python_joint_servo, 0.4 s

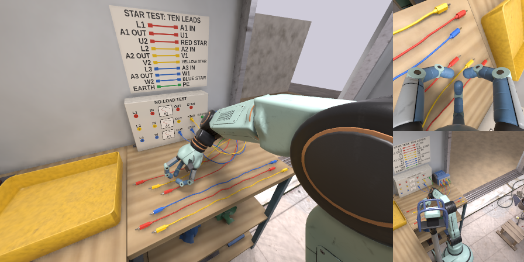R joints 6 0 104 42 71 -52, 437 116 907, 2 62 -79, 87 37 32, 20, tips 0 -18 133, 16 9 132, -15 9 132. Torso joints 40. Base. Head -24 30. Camera 101 173 1307, 79 -35 -51, -41 -91 0
arm.servo_j([0.103, 0.004, 1.814, 0.738, 1.242, -0.913])
arm.gripper.move(0.020)
arm.move_thumb(0.000, -0.018, 0.133)
arm.move_index(0.016, 0.009, 0.132)
arm.move_middle(-0.015, 0.009, 0.132)
torso.move(0.040)
base.move(0.000, 0.000, 0.000)
head.move(-0.420, 0.532)

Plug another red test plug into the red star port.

arm.servo_j([0.091, 0.024, 1.796, 0.715, 1.276, -0.945])
arm.move_thumb(0.000, -0.019, 0.133)
arm.move_index(0.015, 0.009, 0.132)
arm.move_middle(-0.015, 0.009, 0.133)
head.move(-0.419, 0.532)
